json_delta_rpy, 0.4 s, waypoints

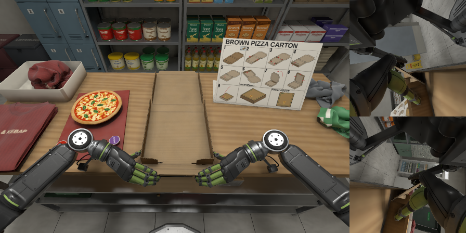R 332 -115 42, 35 72 -60, -87 49 7, 96, tips 17 -19 121, 21 105 124, 4 106 125, -12 107 121, -28 104 103. L 335 96 43, 35 -72 -60, 88 48 -7, 96, tips 17 20 120, 21 -106 124, 4 -107 125, -12 -108 121, -28 -104 103. Base. Head 0 49. Camera 100 0 577, 66 0 -75, 0 -100 0

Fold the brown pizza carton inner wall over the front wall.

{"right": {"position": {"x": 6.0, "y": 16.0, "z": 6.0}, "rotation": {"roll": 5.7, "pitch": 3.4, "yaw": -14.1}, "grip": 0.97, "thumb": {"thumb_x": -12.0, "thumb_y": 19.5, "thumb_z": 4.4}, "index": {"index_x": 0.0, "index_y": 0.2, "index_z": 0.5}, "middle": {"middle_x": -0.3, "middle_y": -0.2, "middle_z": -0.6}, "ring": {"ring_x": -0.8, "ring_y": 0.0, "ring_z": 0.4}, "little": {"little_x": 0.0, "little_y": 2.0, "little_z": -1.0}}, "left": {"position": {"x": 6.0, "y": -16.0, "z": 6.0}, "rotation": {"roll": -6.1, "pitch": 3.8, "yaw": 14.4}, "thumb": {"thumb_x": -10.9, "thumb_y": -21.3, "thumb_z": 4.9}, "middle": {"middle_x": -0.5, "middle_y": 0.3, "middle_z": 0.6}, "ring": {"ring_x": -1.0, "ring_y": 1.0, "ring_z": 0.4}, "little": {"little_x": 0.4, "little_y": -1.4, "little_z": -0.8}}, "base": {"forward": -0.2, "left": 0.1, "turn_left": 0.0}, "head": {"pan": 0.1, "tilt": -0.1}}
